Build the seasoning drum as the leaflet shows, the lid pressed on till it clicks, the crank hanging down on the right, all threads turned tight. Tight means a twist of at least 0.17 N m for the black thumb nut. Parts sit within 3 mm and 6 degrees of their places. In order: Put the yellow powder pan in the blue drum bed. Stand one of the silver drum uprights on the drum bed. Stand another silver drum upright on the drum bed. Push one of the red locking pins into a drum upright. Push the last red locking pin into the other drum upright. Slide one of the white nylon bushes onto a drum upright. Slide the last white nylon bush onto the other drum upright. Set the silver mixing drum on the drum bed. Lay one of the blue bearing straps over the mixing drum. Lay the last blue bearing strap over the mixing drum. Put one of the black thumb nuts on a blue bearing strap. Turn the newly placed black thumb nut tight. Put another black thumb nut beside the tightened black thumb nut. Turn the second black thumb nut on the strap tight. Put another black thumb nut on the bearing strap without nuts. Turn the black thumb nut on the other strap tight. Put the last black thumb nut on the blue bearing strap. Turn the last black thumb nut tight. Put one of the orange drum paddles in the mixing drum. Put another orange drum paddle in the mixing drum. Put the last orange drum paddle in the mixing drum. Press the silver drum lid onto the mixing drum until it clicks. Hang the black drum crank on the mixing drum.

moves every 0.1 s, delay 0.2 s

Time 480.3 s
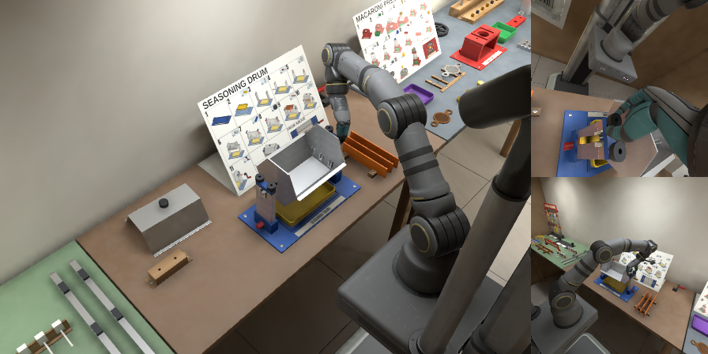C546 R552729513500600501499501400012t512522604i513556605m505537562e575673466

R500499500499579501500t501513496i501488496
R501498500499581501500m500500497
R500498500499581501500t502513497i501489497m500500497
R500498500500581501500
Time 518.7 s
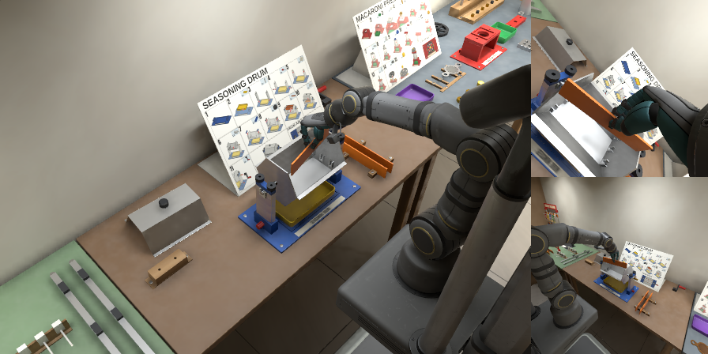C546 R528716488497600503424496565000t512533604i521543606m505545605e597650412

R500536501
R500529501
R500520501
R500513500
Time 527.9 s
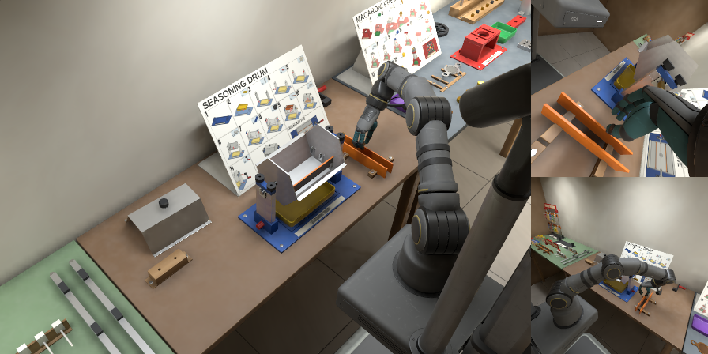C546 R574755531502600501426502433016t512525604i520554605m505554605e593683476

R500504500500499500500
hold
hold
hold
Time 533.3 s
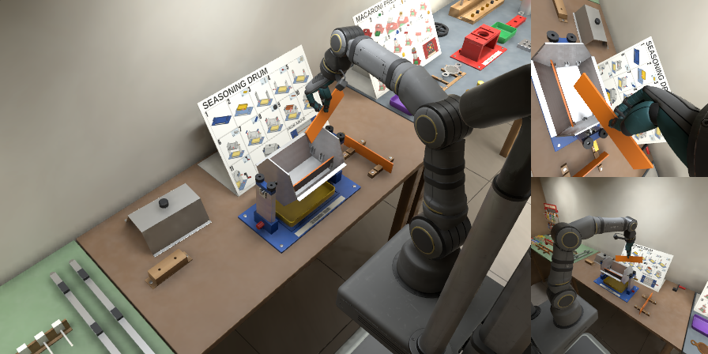C546 R536702508531595498414529541000t513534604i518546605m506543605e584652435

R474511466505525522500i496486494m498485491
R480523472503519519500
R486530480502513514500
R493525489i500483491m498484490
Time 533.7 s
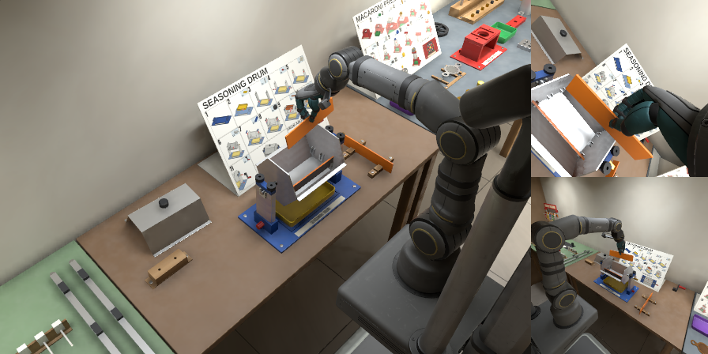C546 R526702497510600500426507567000t512534604i517545605m506544605e591650422

R497515495500503504500
hold
Rt502529484i498485492
Ri497486493
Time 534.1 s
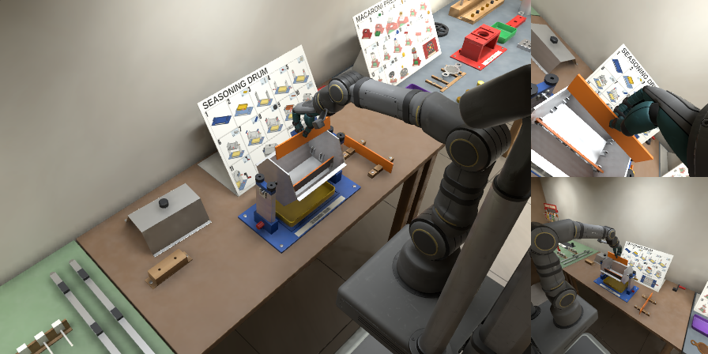C546 R524709493500600500431500573000t512534604i519545605m506544605e594650418

R500500501
Ri496488495
Ri495493497m498482489
R500500502t504529484i496492496
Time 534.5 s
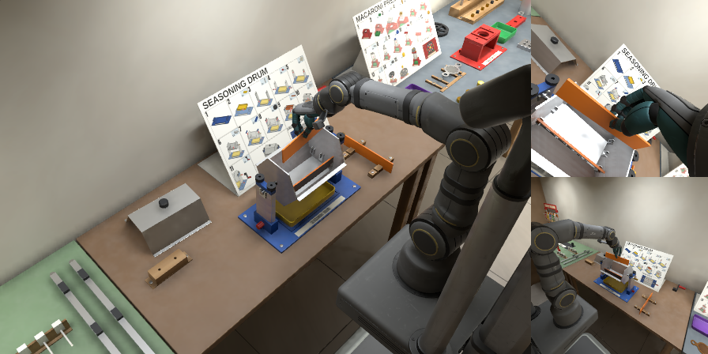C546 R524709493500600500431500573000t511534604i523542604m506545606e594650418

Ri497488494
hold
hold
Rt508528485i498486493m499482489
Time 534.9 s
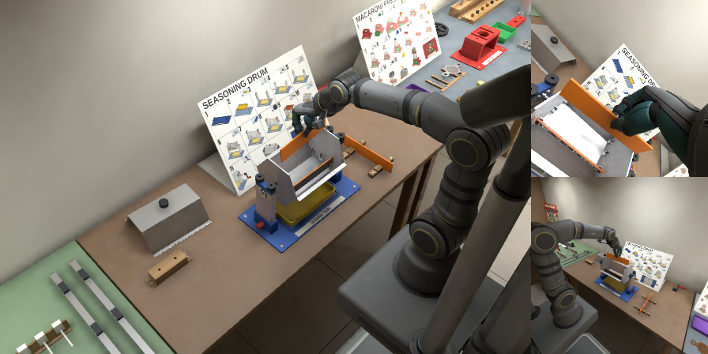C546 R523710494500600500431500573000t510535604i519544605m505545606e594650418

hold
Rt509528485
hold
R500500501
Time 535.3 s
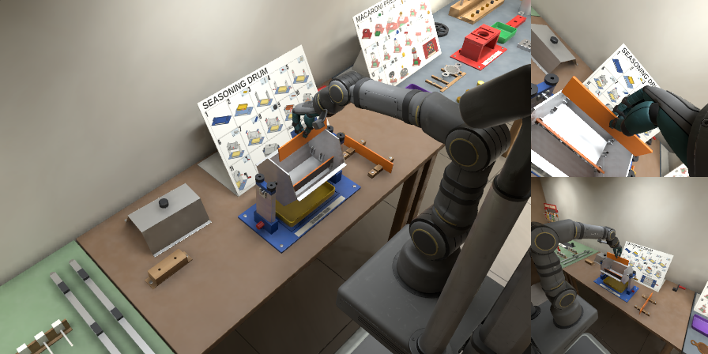C546 R524710494500600500431500573000t512534604i520544605m505545606e594650418

Rt505528484m498484490
hold
hold
hold
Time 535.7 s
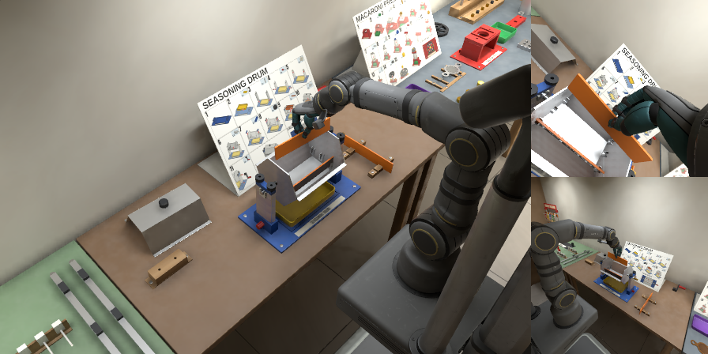C546 R524710494500600500431500573000t514534604i520545605m506543605e594650418

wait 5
R504501496508503507500
R507502493514506513500
R508505492515509513500
R505508495510510509500
R501514499504508504500
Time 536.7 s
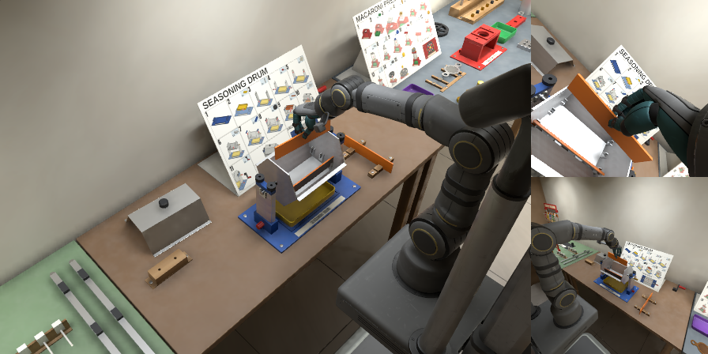C546 R524710493495600506433493574000t514534604i520545605m506543605e596650415

R499521502
R498530502
R498537503
R498541503
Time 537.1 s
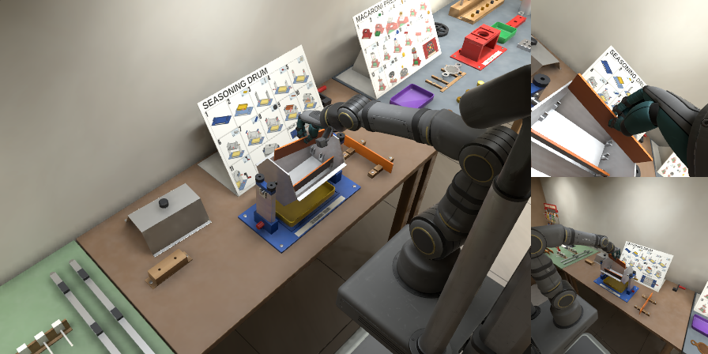C546 R525713492488598515441481579000t514534604i520545605m506543605e598650410

R498541503
R498536503
R498529502
R499520502
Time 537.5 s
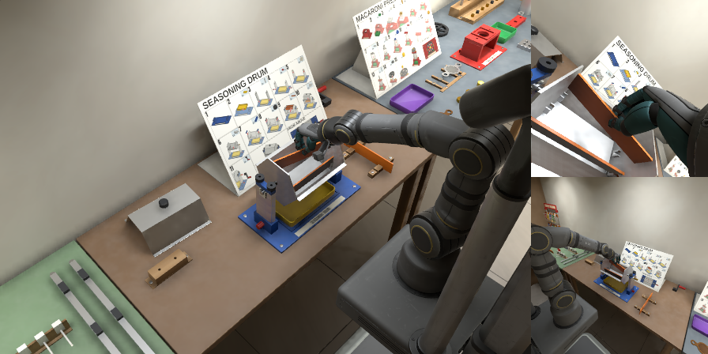C546 R524725493489598515441481579000t514534604i520545605m506543605e594650414

R499513501
hold
R500504501
R500501501
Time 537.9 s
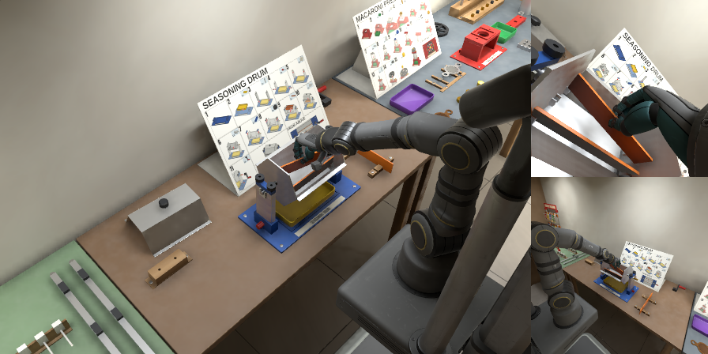C546 R524733493489598515441481579000t514534604i520545605m506543605e590650417

hold
hold
hold
R500499501500499500500
R500499501500496500500
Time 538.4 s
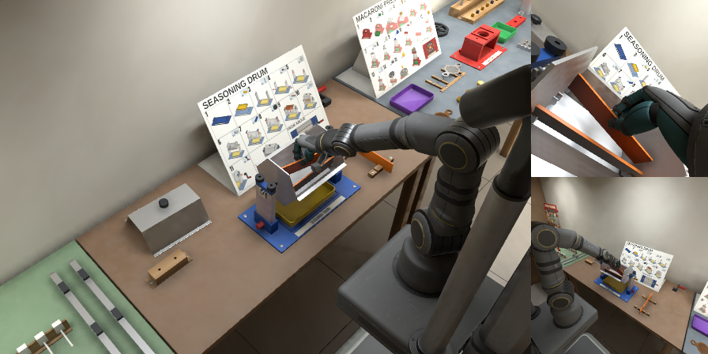C546 R524734493488598515441481579000t514534604i520545605m506543605e589650417

R500500501501493500500
R500499501501492500500
R501500501501491500500
R501500501501491499500
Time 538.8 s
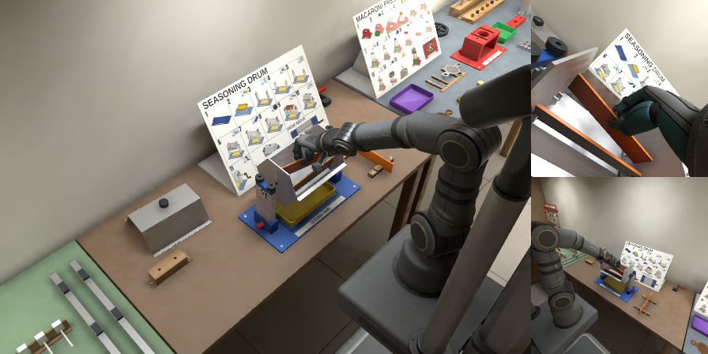C546 R524733493488598515439481577000t514534604i520545605m506543605e590650418

R500501500501490499500
R500501501501489499500
R500501500500489499500
R501502501
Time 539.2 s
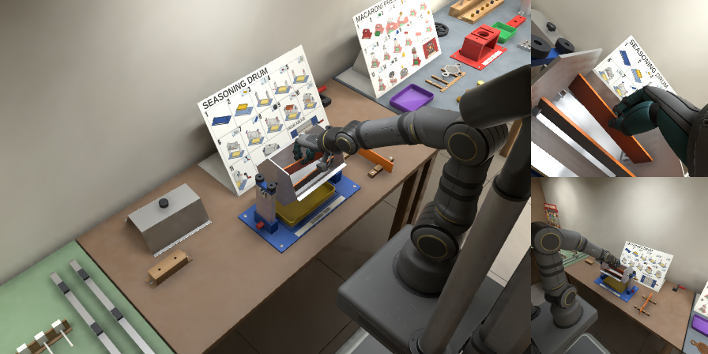C546 R524733493487598515432480571000t514534604i520545605m506543605e595650422

R501504502
R501505502
R500505501
R500506501
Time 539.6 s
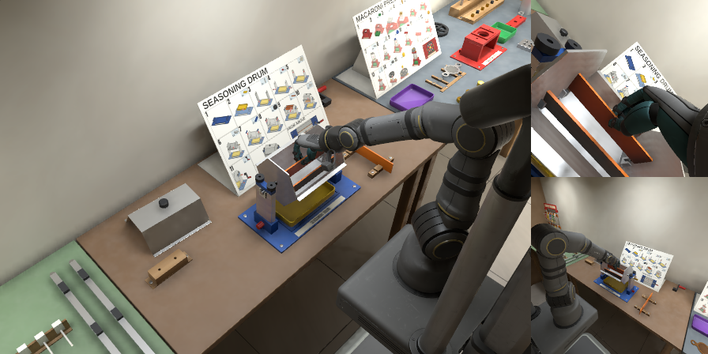C546 R524734494487598514426481564000t514534604i520545605m506543605e599650427

R499507501
R499507501
R499507501
R500507501
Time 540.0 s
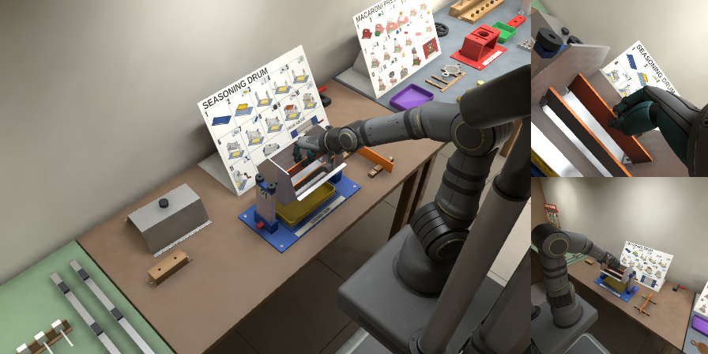C546 R524735494487598514425481564000t514534604i521545605m506543605e599650428

R500507501
R500507501
R500506501
hold
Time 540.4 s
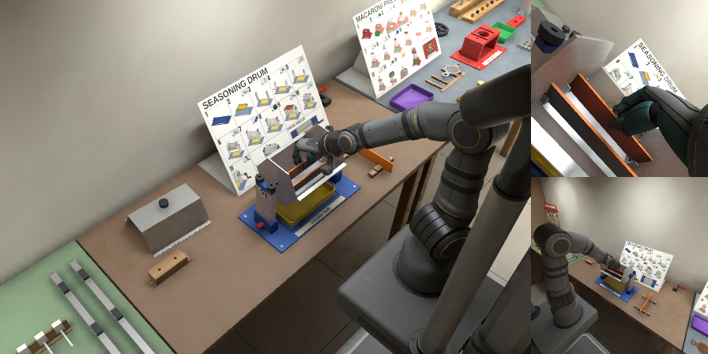C546 R524738494487598514425481564000t514534604i520545605m506543605e598651430

R499502501
hold
hold
R500500501
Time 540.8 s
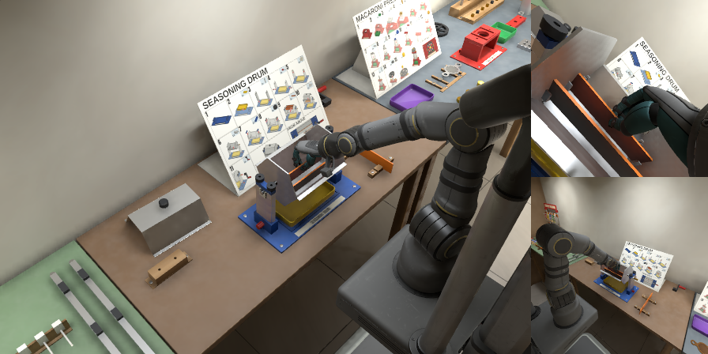C546 R524739494487598514425481564000t514534604i520545605m506543605e597651431

hold
hold
Rt503520490i497490495m498489493
Rt501506498i499497499m500497498
Rt500499500i500501500m500501500
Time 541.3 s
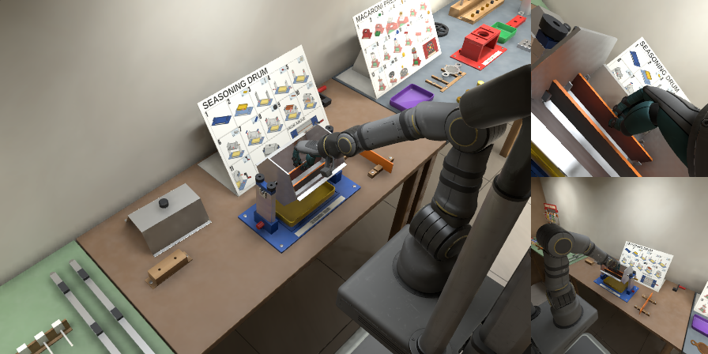C546 R524739494487598514425481564000t514534604i520545605m506543605e597651431

Rt500499500i500502500m499501500
Rt500499500i500502500m499502500
Rt500499500i500502500m500502500
Rt500494500i500506500m500508500
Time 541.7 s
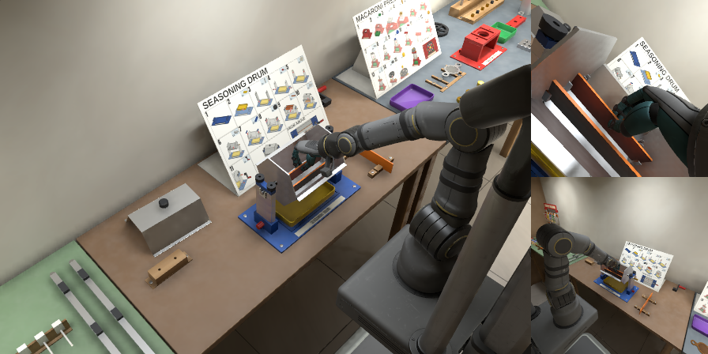C546 R524739494487598514425481564002t514531604i520547605m507545606e597651431

Rt499493500m499508500
Rt499495500m499506500
Rt499498500m499502500
hold
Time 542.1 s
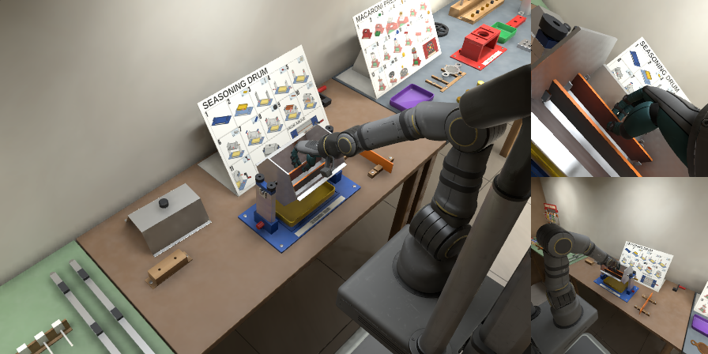C546 R524739494487598514425481564012t514527604i520552605m506552605e597651431

hold
hold
R500488501
R500474501500499500500
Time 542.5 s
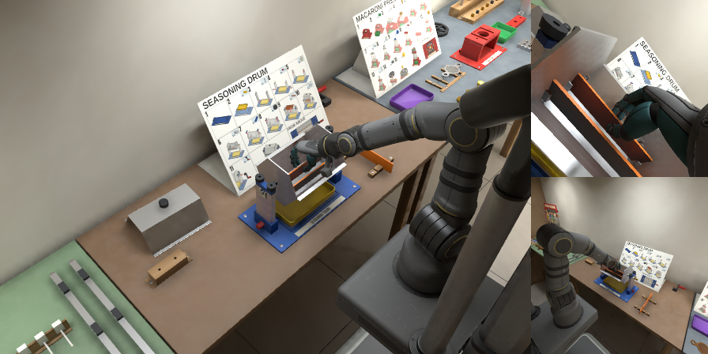C546 R524739494487598514425481564016t513525604i520553605m505554605e597651431

R504455504500496500500
R511443508499491499500e535503490
R525441520499484498500
R540447532498477498500
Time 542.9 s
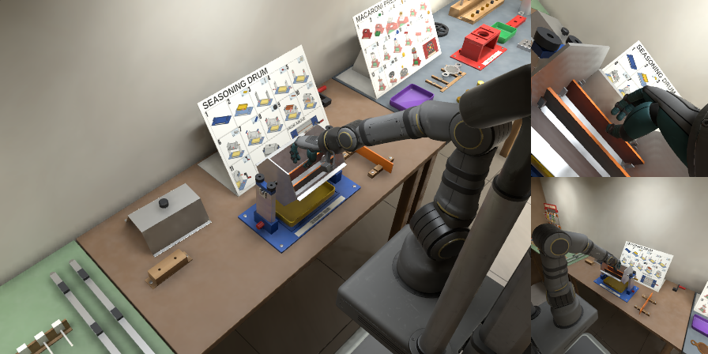C546 R524733494487598514425481563016t513525604i520553605m505554605e600651428

R554463542498470497500
R562480549497465496500
R565497552497462495500
R566510552498460494500
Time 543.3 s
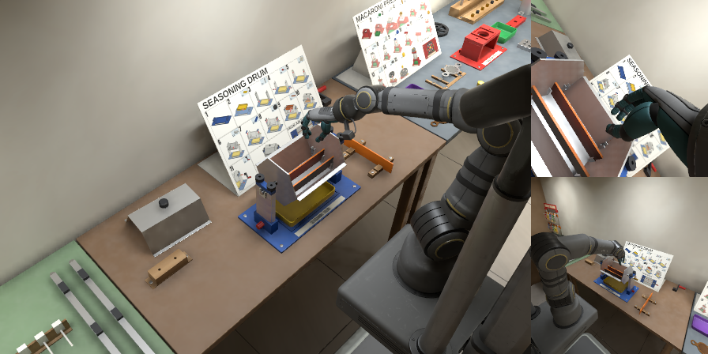C546 R533716501486599510413483547016t513525604i520553605m505554605e615654432

R564522551498459494500
R562532549499459493500
R558542545500459493500
R553552541500460493500
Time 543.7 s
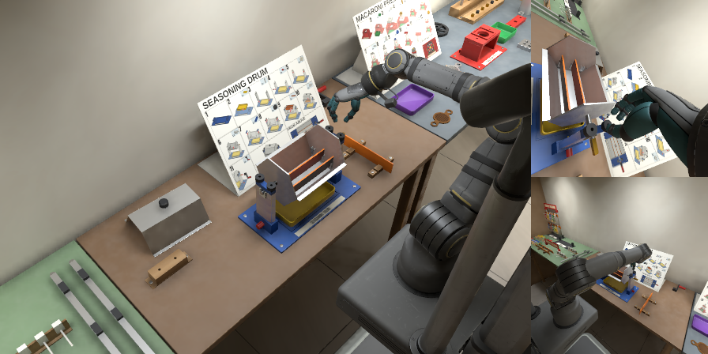C546 R553716517488599503401488508016t513525604i520553605m505554605e627668451

R545560535501461494500
R538566529501463494500
R528568522502468495500
R519565515502473495500
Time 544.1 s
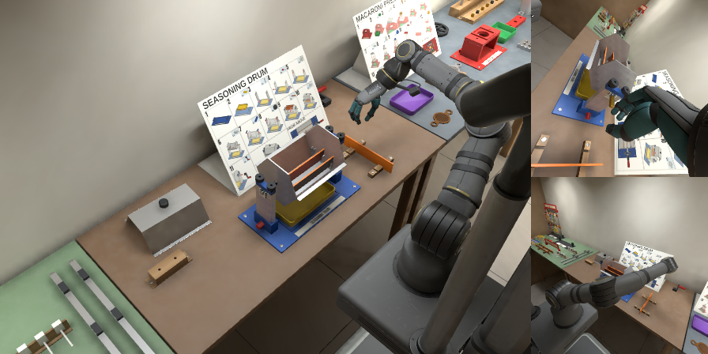C546 R571730530494600499406494466016t513525604i520553605m505554605e624686469

R511556509502479496500e476530518
R506545505502484497500e481520512
R503530503502490498500e487511507
R502518502502494499500
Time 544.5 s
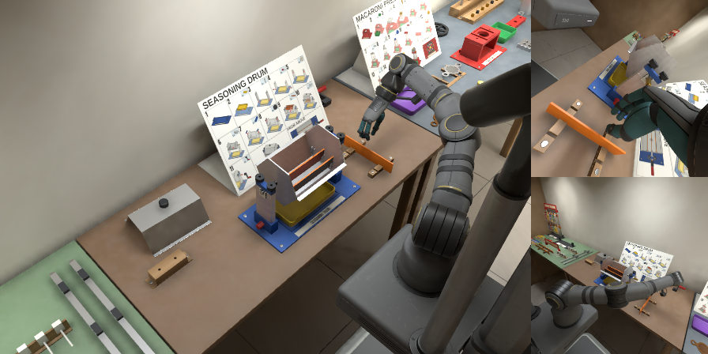C546 R578750536499600499421498438016t513525604i520553605m505554605e616700479

hold
R500503501
hold
hold
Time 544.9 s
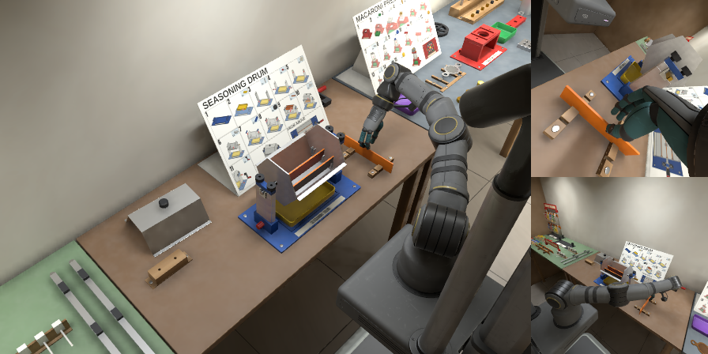C546 R579758536500600500427500431016t513525604i520553605m505554605e612703481

hold
hold
hold
R499499499
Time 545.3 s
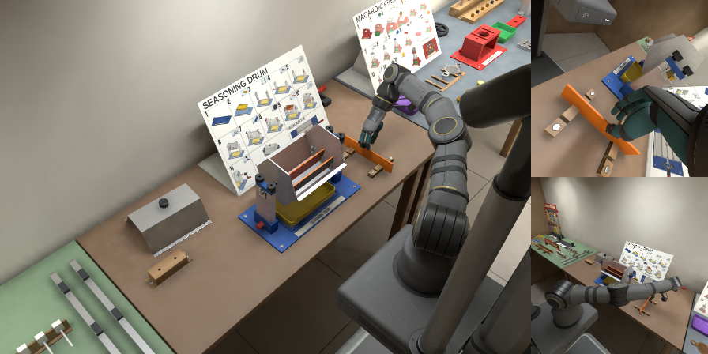C546 R579759537500600501428501431016t513525604i520553605m505554605e612703481

hold
hold
hold
hold
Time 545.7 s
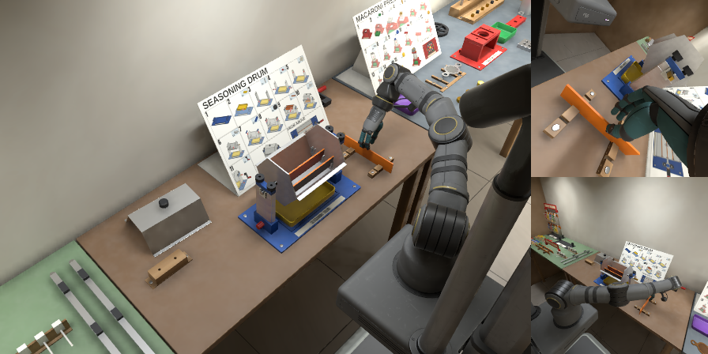C546 R579758537500600501428501431016t513525604i520553605m505554605e612703481

hold
hold
hold
hold
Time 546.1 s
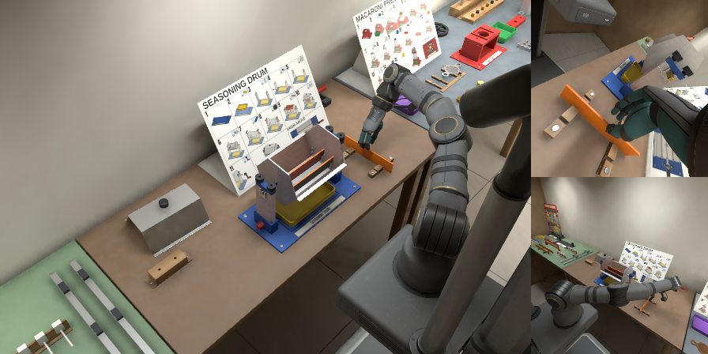C546 R579758536500600501428501431016t513525604i520553605m505554605e612703481

hold
hold
hold
hold
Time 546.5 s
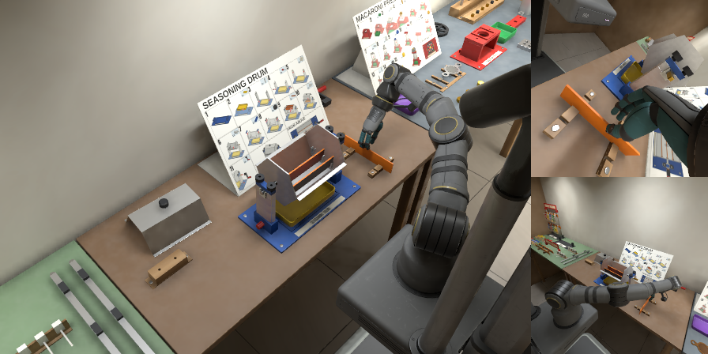C546 R579758536500600501428501431016t513525604i520553605m505554605e612703481

hold
hold
R500507499t500499500i500501500m500501500
R500515499499500500500
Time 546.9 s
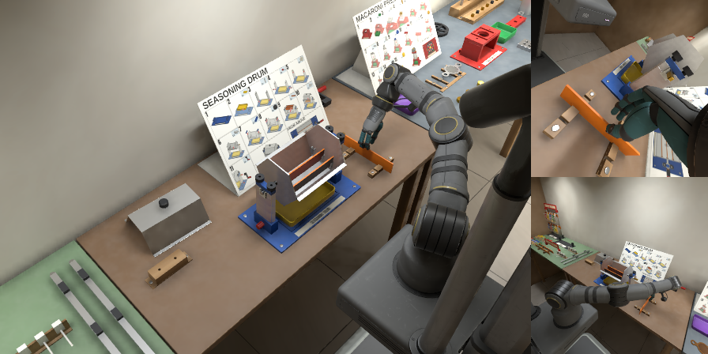C546 R579758536500600501428501431016t513525604i520553605m505554605e612703481

R501520499
R501520500
R500514500
hold
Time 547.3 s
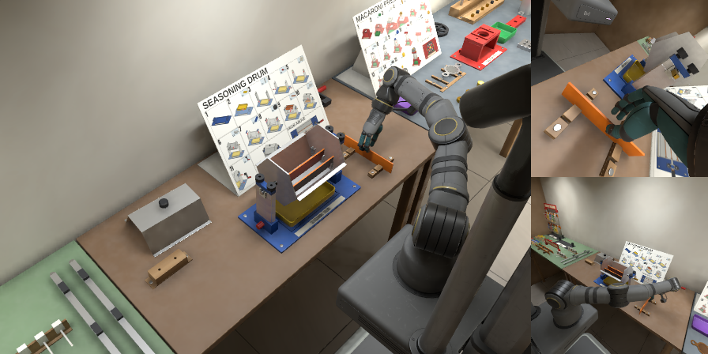C546 R579762536500600500428500431018t513524604i520554605m505555605e613705481

hold
hold
hold
Rt500502500i500498500m500497500
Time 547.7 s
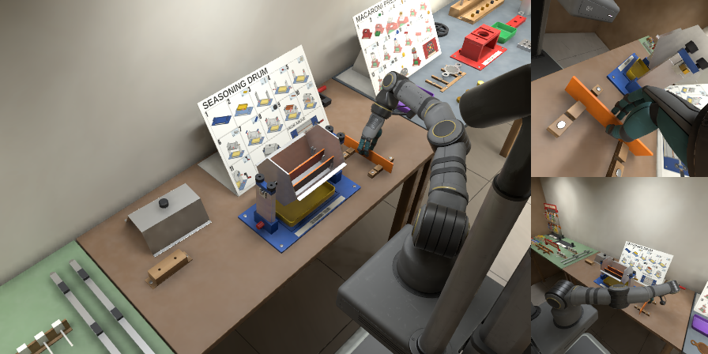C546 R579765536500600500428500431018t513524604i520554605m505555605e613706481

Rt500504500i500496500m500495500
Rt500504500i500496500m500494500
Rt500504500i500495500m500494500
Rt500504500i500495500m500494499
Rt500504500i499495500m500494499
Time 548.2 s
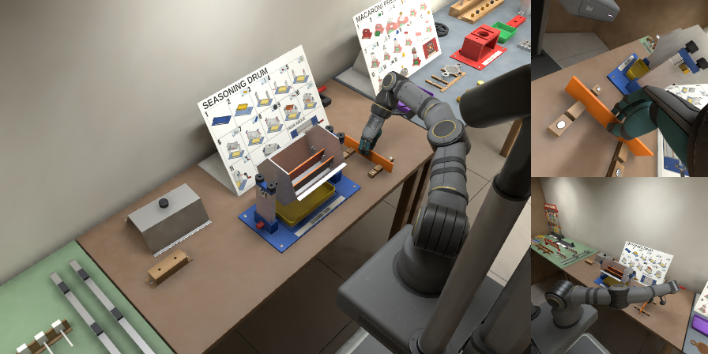C546 R579765536500600500428500431010t513528604i520551605m505549606e613706481

Rt500504500i499495500m500495500
Rt500499500i500495500m500501500
Rt501511496i499495498m499495497
Rt503523489i497491495m499490493
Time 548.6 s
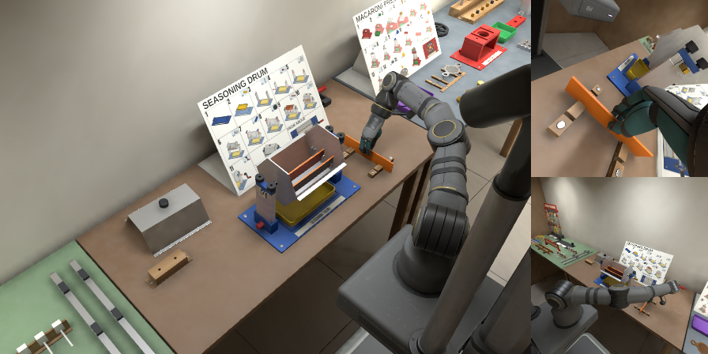C546 R579765536500600500428500431002t513530605i520545606m506544606e613706481

R500498500t504531483i496487492m499486491
R500488500500501500500
R500475500501503499500i497486493m498486492
R499458500501509499500
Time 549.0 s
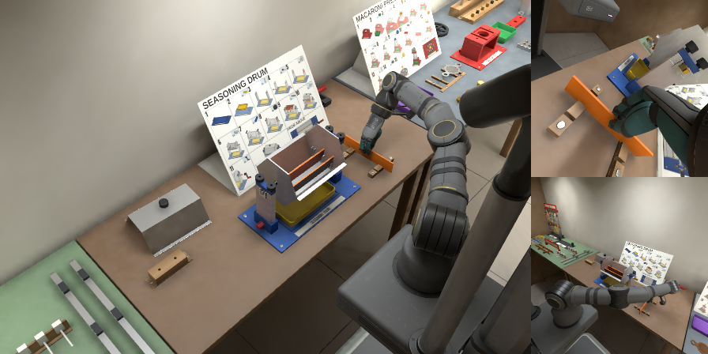C546 R579765536500600500428500431000t513533603i520544605m505544604e613706481

R498446499500516499500t504528485
R496438498500523500500i499484492
R494434497500528500500
R491435496500531501500e517456475
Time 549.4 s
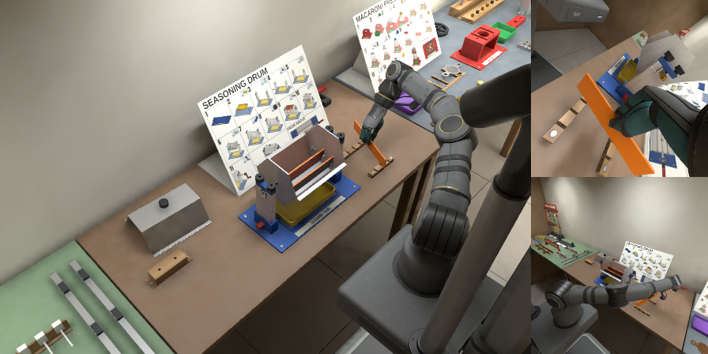C546 R579753536501600501421501439000t514534603i516546605m505542604e615701479

R489437495500533501500
R485441494500534501500
R483445493499534501500t501527485
R479448492499534501500
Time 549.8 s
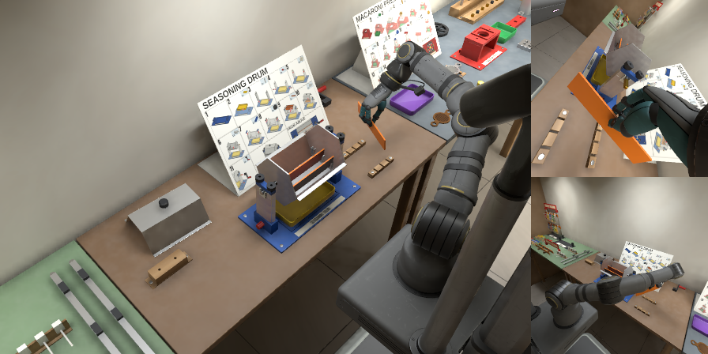C546 R577733535501600501406501467000t515534603i521545605m505543605e620688472

R476451490500534501500
R473453489500534500500
R470458488500533500500
R469464488500530500500
